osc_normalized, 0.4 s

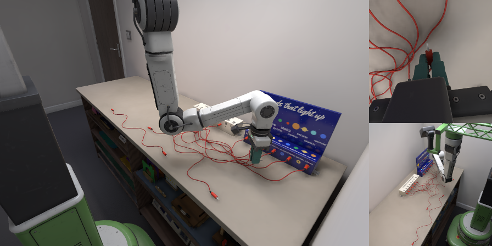R 562 -287 80, 3 -4 -100, -64 -77 1, 10. Base. Camera -31 -548 576, 57 66 -50, 76 -65 0

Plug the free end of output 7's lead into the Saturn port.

[0.283, -0.276, 0.003, -0.006, -0.004, 0.441, 1.00, 0.000, 0.000, 0.000]
